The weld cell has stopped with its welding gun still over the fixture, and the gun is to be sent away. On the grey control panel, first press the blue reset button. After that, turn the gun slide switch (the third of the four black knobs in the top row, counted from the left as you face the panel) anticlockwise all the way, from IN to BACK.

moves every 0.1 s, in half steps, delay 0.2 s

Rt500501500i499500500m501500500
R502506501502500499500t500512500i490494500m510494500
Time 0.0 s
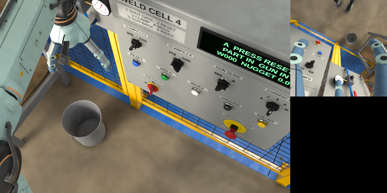C565 R450663357500600500414500551142t500418647i571541647m429541647e430611273

R504518501508498494500
R506530502515496489500t500511499i491495499m509495499
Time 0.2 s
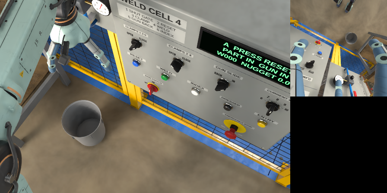C565 R450664357501600500414500551142t500421647i568539647m432539647e430611272

R505540503520494487500t500507499i491495499m509495499
R507548504524492486500t500506500i490495500m510495500
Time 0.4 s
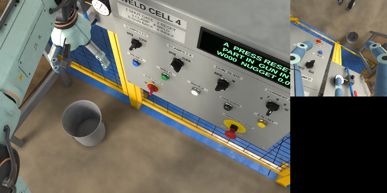C565 R451667357504600506413501549124t500430647i561535647m439535647e429610269

R511556507527490482500t500505500i490494500m510494500
R513556505530490481500t500506500i489494500m511494500
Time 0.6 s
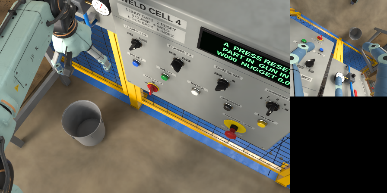C565 R452672358509599515412501547113t500434646i555532646m445532646e428609264

R513556505529490483500t500507500i490494500m510494500
R513554505531488483500t500508500i490494500m510494500
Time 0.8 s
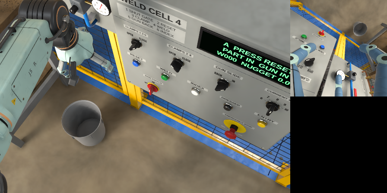C565 R454679359515596525410502544102t500437647i549529647m451529647e427608259

R513554507531486483500t500508500i496497500m504497500
R513554507531486483500t500508500i496497500m504497500
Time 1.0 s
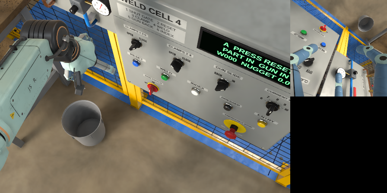C565 R455684360519591537408503540089t500442647i543525647m457525647e426608254

R513552507531486485500t500509500i497498500m503498500
R513552507532486488500t500509500
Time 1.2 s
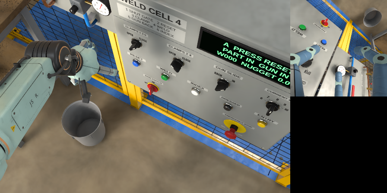C565 R457690362522585548407504535083t500447646i541524647m459524647e426608252

R514552508532486490500t500503500i492496499m508496499
R516550510532486490500t500511498i482490496m518490496
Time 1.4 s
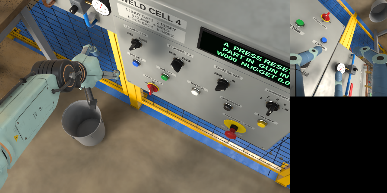C565 R458696363523578559405505531076t500453647i539522647m461522647e425608251

R518550511533486492500t500505499i494497499m506497499
R516546510532486496500t500501500i505503501m495503501
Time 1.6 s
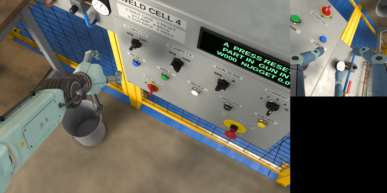C565 R459701364522569569404505526064t500455646i533519646m467519646e425608253

R514538508527488499500t500496501
R511530507523490500500
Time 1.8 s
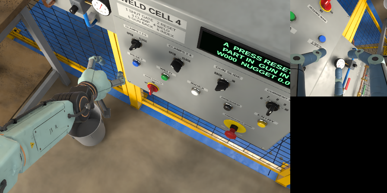C565 R461706366519560577402503521058t500459646i530518645m470518645e427608258

R509522504518494501500
R505512503510496501500
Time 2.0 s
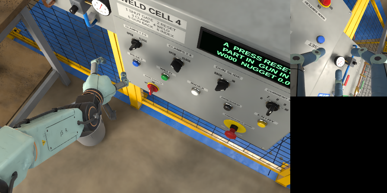C565 R462709367515554583402501517070t500457646i537521647m463521647e429609264

hold
hold
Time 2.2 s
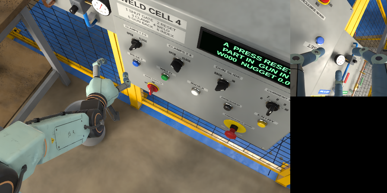C565 R462710367514550585401500516071t500456646i537522647m462522647e431610267

R502502501
R508510510504500499500
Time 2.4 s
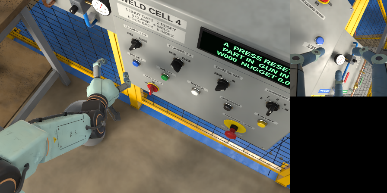C565 R462710367514550586401500516071t500456646i538522647m462522647e431610267

R512520524509500498500
R518526534513502499500
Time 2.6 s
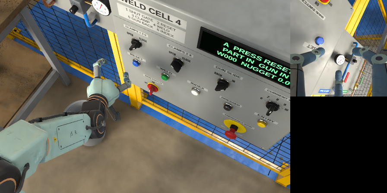C565 R463711368514549586401500516071t500456646i538522647m462522647e432610269

R521528539513502499500
R520520534509500498500
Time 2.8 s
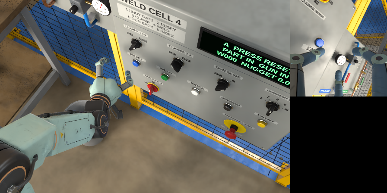C565 R465714372514545588401500516071t500456646i538522647m462522647e435612275

R517512529
R514506524502500499500
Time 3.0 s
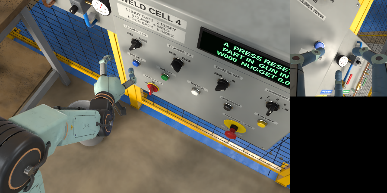C565 R467716376515542590401500516071t500456646i538522647m462522647e438615281

R510502517
R506500510
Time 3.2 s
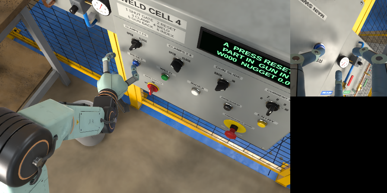C565 R469717379515541590401500516071t500457646i538522647m462522647e440616284

Rt500498501
hold
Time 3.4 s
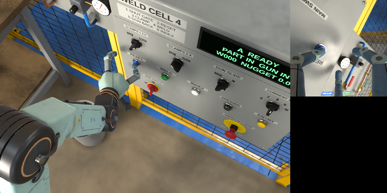C565 R469717379515541590401500517070t500458646i538522647m462522647e440616285

Rt500497501
R500498506t500503501i496497500m504497500
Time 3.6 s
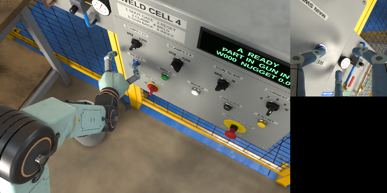C565 R469717379516541590401500517070t500458646i538522647m462522647e440616285

R495498497t500504501
R492498481501498502500i496497500m504497500
R500492459503502505500t500501500i498499500m502499500
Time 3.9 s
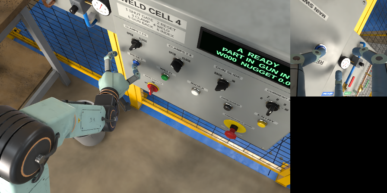C565 R469717379516541590401500517067t500460646i536521647m464521647e440616284

R517482442504508509500t500506498i492496498m508496498
R540470434507514514500t500512497i486492496m514492496
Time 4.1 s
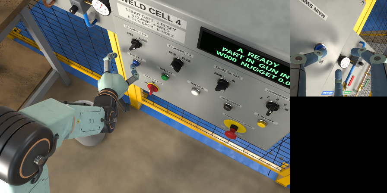C565 R468717376515540590401499517061t500462647i534519647m466519647e439615281

R560464435508520519500t500503500i497498500m503498500
R573462441509522521500t500496501i504502501m496502501
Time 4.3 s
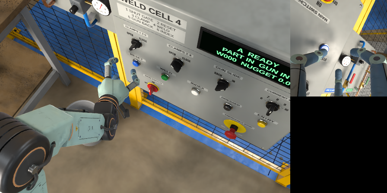C565 R471714370517539590402494521055t500465646i531518646m469518646e438613276

R579462444511520520500t500493502i507504502m493504502
R582460447513520520500
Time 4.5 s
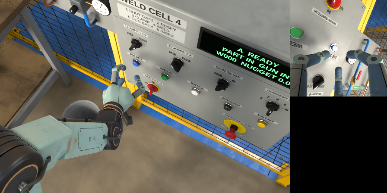C565 R479710363521538590405487528044t500469645i526515645m474515645e437611271

R582462449513522520500
R582462453514522518500
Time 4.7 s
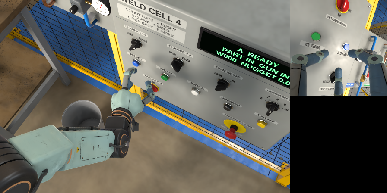C565 R488706357525536590409478534055t500464646i531517646m469517646e436611268

R584462454516520517500
R586464454518520517500
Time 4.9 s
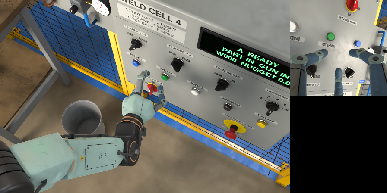C565 R497701351529533590414469540056t500464647i531518646m469518646e436610266

R586466456521520516500
R588464457523520516500
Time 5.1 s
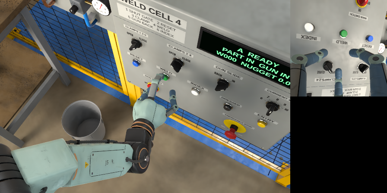C565 R506697346534530589419461544056t500464647i531518646m469518646e438610266

R585466458523520514500
R582472464522518512500
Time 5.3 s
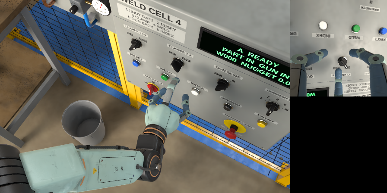C565 R516693342538525589425452546056t500464647i531518646m469518646e441611266

R571478473518514509500
R555486481514510508500
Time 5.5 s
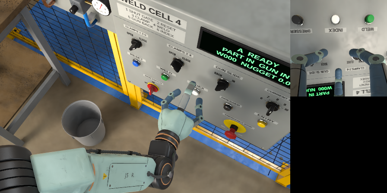C565 R525689337543520588431444546056t500464647i531518646m469518646e444612266

R538492487511508505500
R520496495
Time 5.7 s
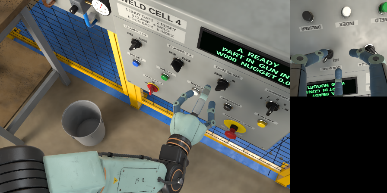C565 R533687335546516587435439546056t500464647i531518646m469518646e448613266

R506498500502502501500
R500500500
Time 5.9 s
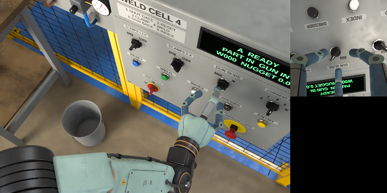C565 R536687334548514587437436545056t500464647i531518646m469518646e450613267

hold
R499500502t500506500i495498500m505498500
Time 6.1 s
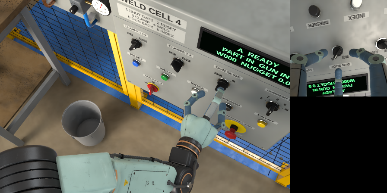C565 R537687334548514586438436545056t500464647i531518646m469518646e450613267

R504502509505500497500t500512500i490495500m510495500
R510504517510500494500t500512500i490494500m510494500
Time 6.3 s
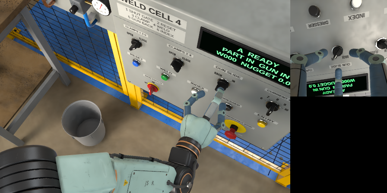C565 R537687334548514586438436545055t500465647i531518646m469518646e450613267

R515508522510500494500t500512500i490494500m510494500
R515508522510502492500t500512500i490494500m510494500
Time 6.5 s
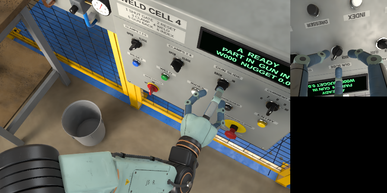C565 R538687336548510587436436543039t500473647i524514646m476514646e452615268

R513504522510502494500t500505500i491495500m509495500
R510502519509500496500t500505500i496498500m504498500
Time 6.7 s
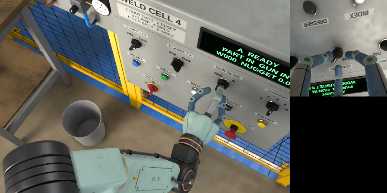C565 R539688338549505587435436541027t500480647i519511647m481511647e456616270

R507502512t500503499i498499499m502499499
R506502508502500499500t500509497i493496496m507496496
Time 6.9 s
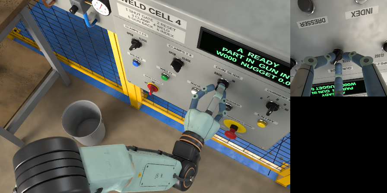C565 R540688340549502587434436539018t500483647i515509647m485509647e458618271

R503500505t500512495i487492493m513492493
hold
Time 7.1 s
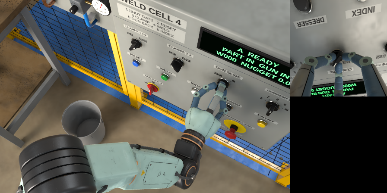C565 R541688341549501587434436538015t500486646i514509646m486509646e459618272

Ri492493496m508493496
Rt500507497i497494498m503494498
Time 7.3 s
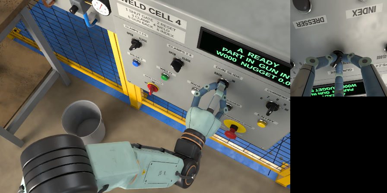C565 R541688341549500587434436538008t500487646i509508644m491508644e460619272

R499500502501500498500t500505498i501496500m499496500
R501500502495500488500t500504498i503497500m497497500
R501500502487500478500t500503499i501498500m499498500
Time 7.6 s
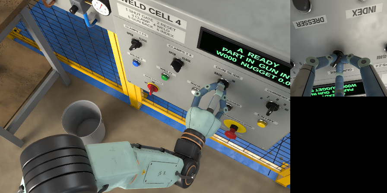C565 R541688341549500587434436538008t500487646i508507644m492507644e460619272

R501500502479500461500t500502499i502499500m498499500
R501500502469500444500t500501499i503498500m499500500
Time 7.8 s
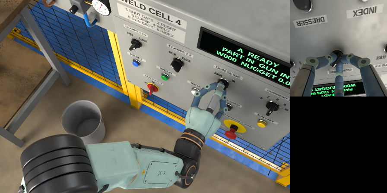C565 R541688341549500587430441540009t500487646i509508645m490507645e460619272

R502500501459500429500
R502498501451500417500t500502499i503496500m499500500
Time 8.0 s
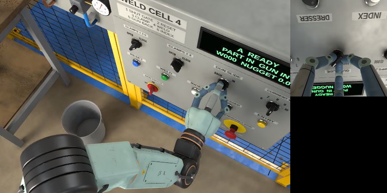C565 R541688341549500587421457544010t500486646i508510644m490507645e460619272

R502498501449500412500t500506498i500494499m503498499
R501498502450500413500t500508497i495493497m506496497
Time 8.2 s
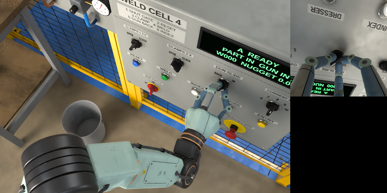C565 R541688341549500587414488549011t500485646i509510644m489507645e460619272

R501498502453500419500t500509496i493492496m507495496
R499498502459500429500
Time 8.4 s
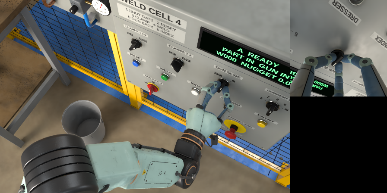C565 R541688341549500587416526547011t500486646i510509645m490507645e460619272

R499498502469500444500t500506497i496494497m503496498
R499498502479500461500t500505498i498495498m501496499
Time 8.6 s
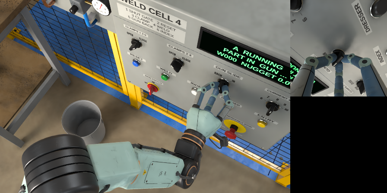C565 R541688341549500587428556541008t500487646i509509644m491507644e460619272

R499498502489500480500t500504499i500496500m499496500
Rt500503499i502495500m499496500
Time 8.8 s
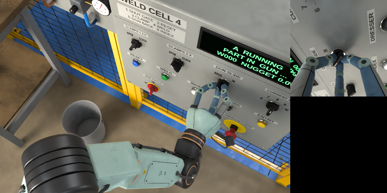C565 R541688341549500587440572534007t500487645i508509644m492507644e460619272

Rm499497500
Rt500502499i503496500m498498500
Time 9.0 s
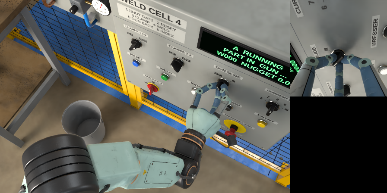C565 R541688341549500587444577532008t500487646i508510644m491507644e460619272

Ri504497501m497498501
Rt500501500i505497501m496499501
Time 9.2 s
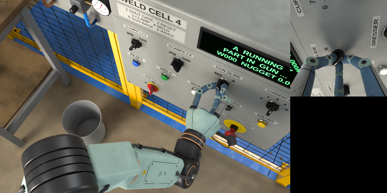C565 R541688341549500587444577532009t500487646i508510645m491507645e460619272

Rm496499501
hold
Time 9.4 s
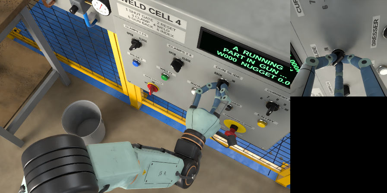C565 R541688341549500587444577532010t500487646i509510645m490507645e460619272

Rt500501500i503498501m499500500
R499500502t500501500i501499500
